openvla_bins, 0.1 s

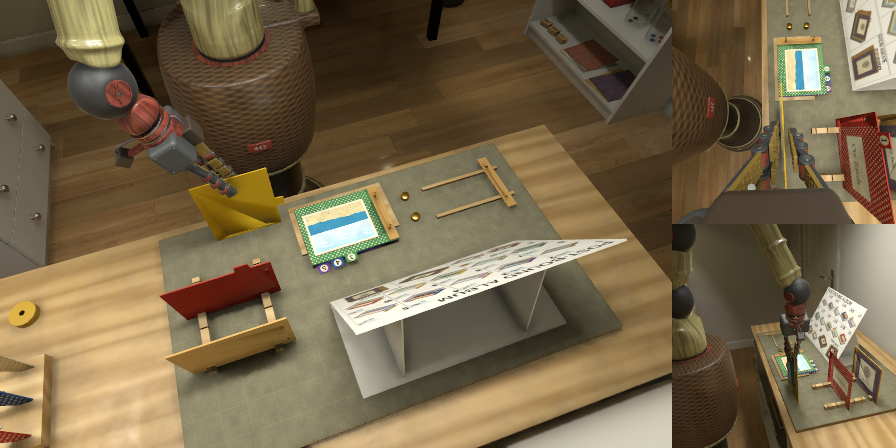R -207 -75 801, 37 39 84, 31 80 -51, 14. Base. Camera 831, -4 -52 -85

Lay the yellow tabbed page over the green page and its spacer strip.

127 129 127 128 130 128 27 128 128 128
